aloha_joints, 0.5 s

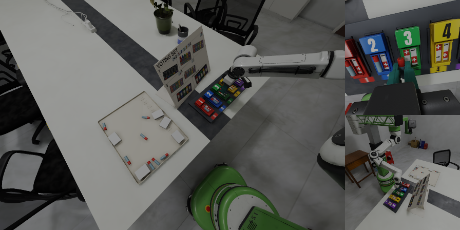R joints 100 80 -123 109 68 -63 16, 599 -368 87, 0 1 -100, 2 -100 -1, 12. Torso joints 509. Base. Head -42 65. Camera 487 154 658, 31 -28 -91, -67 -74 0
[1.750, 1.391, -2.149, 1.904, 1.187, -1.105, 0.281, 0.13, 0.509, 0.000, 0.000, 0.000, -0.733, 1.136]

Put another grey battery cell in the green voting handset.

[1.738, 1.367, -2.157, 1.839, 1.185, -1.084, 0.241, 0.00, 0.509, 0.000, 0.000, 0.000, -0.733, 1.134]
